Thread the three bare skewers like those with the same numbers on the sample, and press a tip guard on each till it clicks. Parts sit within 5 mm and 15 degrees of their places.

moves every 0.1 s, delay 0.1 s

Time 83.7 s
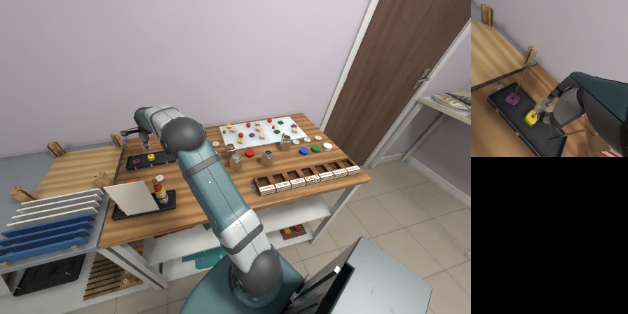C544 R387641414484598492455499589015t515525624i516566625m507544563e466565329 E458544

R501526500498506504500
R500528500
R500524500t501506499i501494499
R500515500500500500500t500502500i500498500
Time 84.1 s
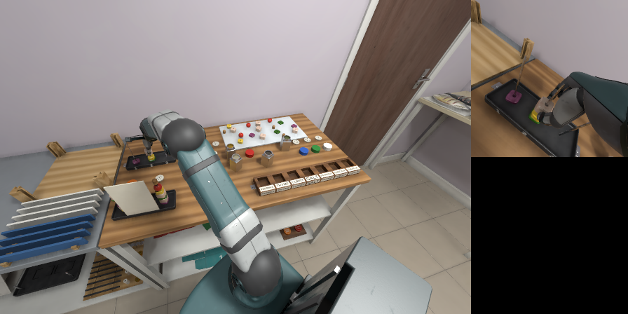C544 R387651414478597491462500592015t516525624i516566625m507544563e466566331 E458544

R500507500t500499500i500501500
Rt500497500i500503500
Rt500495500i500505500
Rt500494500i500507500m500499505
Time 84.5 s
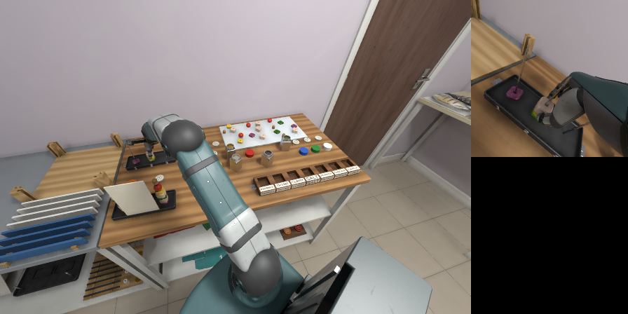C544 R387654414478597491462500592020t515522624i516569625m507544563e465568332 E458544

Rt500497500m500499507
Rm500499507
R500498500t500498500i500502500m500500506
R500492500
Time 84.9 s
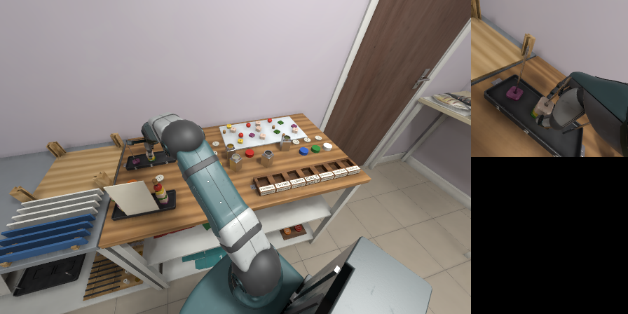C544 R387654414478597491462500592025t515519624i515575625m507543570e465568332 E458544

R500482500m500500503
R500468500
R501457500
R501452500
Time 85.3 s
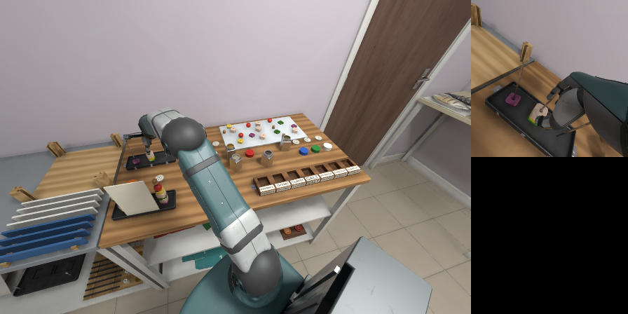C544 R387644414478597491462500592027t515517624i515576625m506543574e466565330 E458544

R502454501
R507462504500502500500
R516473508500503500500
R530485516500506500500
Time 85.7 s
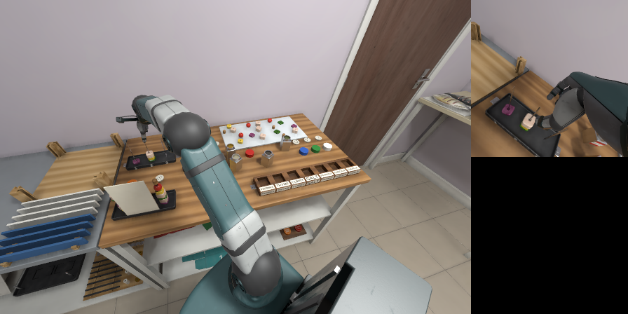C544 R389626415477597492463499593027t515517624i515576625m506543574e470560327 E458544

R542495522500508501500
R547502525500509501500
R549506525500509500500
R549509525499509500500
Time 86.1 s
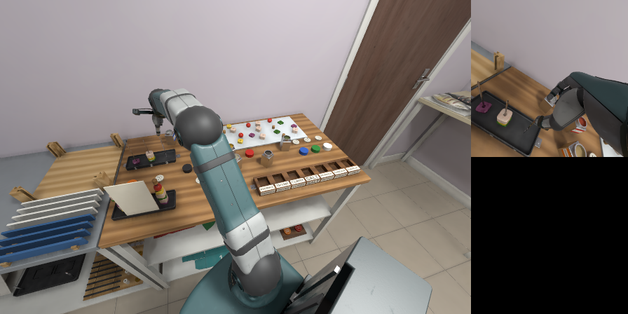C544 R409625425476597495476499597027t515517624i515576625m506543574e478556328 E458544

R549510526500510500500
R549511526500510500500
R549511525500509500500
R549511525500509500500
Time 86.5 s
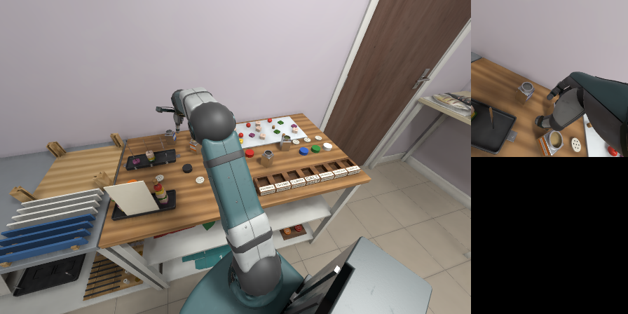C544 R426629435474597497488500599027t515517624i515576625m506543574e483556331 E458544

R549510526500509500500
R549510526500509500500
R549510526500509501500
R549510525500509501500
